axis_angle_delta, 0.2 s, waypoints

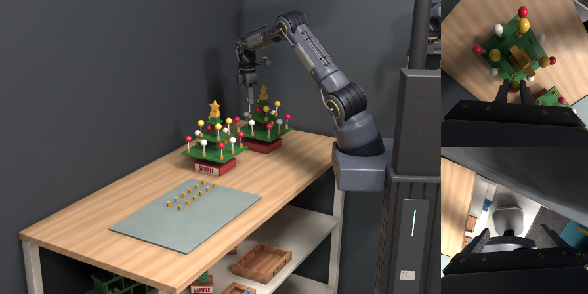R 358 -118 360, 0 0 -100, 0 -100 0, 110. L 451 541 206, -2 -8 -100, -95 -30 5, 23. Base. Camera -2098 464 962, 93 7 -35, 8 -100 0

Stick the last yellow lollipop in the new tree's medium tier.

right position: -0.1 0.0 0.0; rotation: 0.67 -0.71 0.21 0.1
left position: 0.0 0.0 -0.2; gripper: 2.2
base: 0.0 0.0 0.0
